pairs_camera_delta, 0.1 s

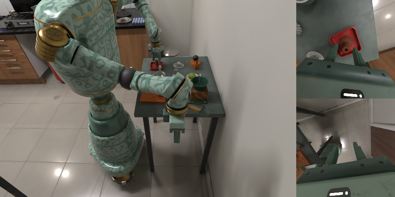R 104 127 675, 9 75 66, -11 66 -74, 46. L 62 -283 1384, 8 74 67, -75 -40 52, 46. Base. Camera 1546, -8 -74 -67

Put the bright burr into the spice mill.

R: position x=+0 y=+0 z=+0 | L: position x=+3 y=-17 z=-24 rotation rx=-0.2 ry=-2.2 rz=-2.0 | base forward=+0 left=+0 turn_left=+0.0
